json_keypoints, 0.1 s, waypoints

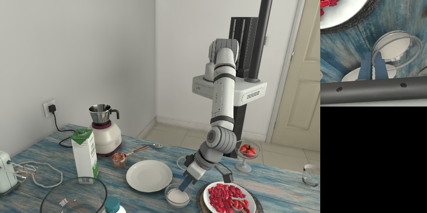R 675 365 49, 32 -34 -89, 92 34 20, 5. Camera 1085 751 586, -57 -72 -39, -79 62 1
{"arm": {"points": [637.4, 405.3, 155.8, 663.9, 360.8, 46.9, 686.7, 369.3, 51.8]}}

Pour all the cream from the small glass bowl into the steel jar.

{"arm": {"points": [638.6, 397.5, 185.9, 667.1, 354.7, 77.0, 685.5, 361.4, 81.0]}}
